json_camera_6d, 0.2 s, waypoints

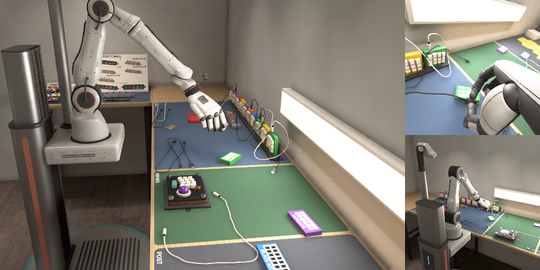R 61 -16 1602, 22 83 52, 60 30 -74, 0, tips 24 50 156, 29 79 155, 9 64 89, -14 61 79, -32 59 72. Base. Camera 659, 1 -94 -35
{"arm": {"position": [0.061, -0.016, 1.602], "rotation": [0.766, -0.476, 0.433, 0.604, 0.300, -0.738], "gripper": 0.000, "thumb": [0.024, 0.050, 0.156], "index": [0.029, 0.079, 0.155], "middle": [0.009, 0.064, 0.089], "ring": [-0.014, 0.061, 0.079], "little": [-0.032, 0.059, 0.072]}, "base": [0.000, 0.000, 0.000]}

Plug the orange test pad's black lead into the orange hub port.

{"arm": {"position": [0.047, -0.015, 1.638], "rotation": [0.854, -0.406, 0.326, 0.478, 0.360, -0.801], "gripper": 0.000, "thumb": [0.028, 0.070, 0.144], "index": [0.029, 0.065, 0.148], "middle": [0.009, 0.064, 0.090], "ring": [-0.015, 0.062, 0.080], "little": [-0.030, 0.059, 0.073]}, "base": [0.000, 0.000, 0.000]}
